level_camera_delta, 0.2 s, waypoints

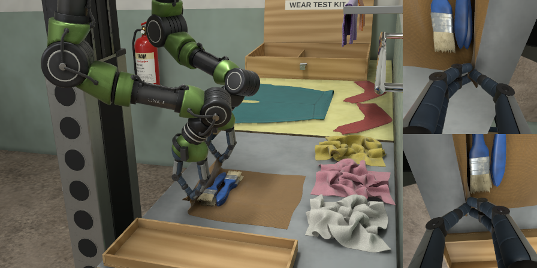R -49 551 1118, 0 100 0, 95 0 -32, 0, tips 0 -7 145, 12 3 147, -12 4 147. L 30 552 1345, 0 100 0, -95 0 33, 0, tips 0 8 145, 12 -4 146, -12 -3 147. Base. Camera 1405, -2 34 94, 100 5 0

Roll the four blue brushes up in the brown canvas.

R512496494500500500500t500523486i500482490m500482490 L513496496500500500500t500478488i500516492m500516491 B500500500
